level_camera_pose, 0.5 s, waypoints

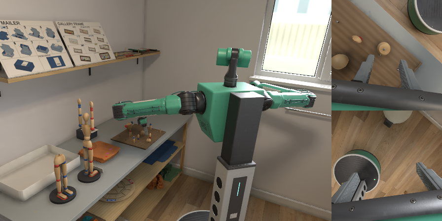R 713 648 1877, 0 100 0, 95 0 30, 110. L -102 828 1769, 26 97 1, 8 -1 -100, 48. Base. Camera 927, 2 34 94, 100 -6 0
R678662719500600500595500530110 L474707692526597501508499400048 B500500500

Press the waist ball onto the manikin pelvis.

L475711694525597502508500400048
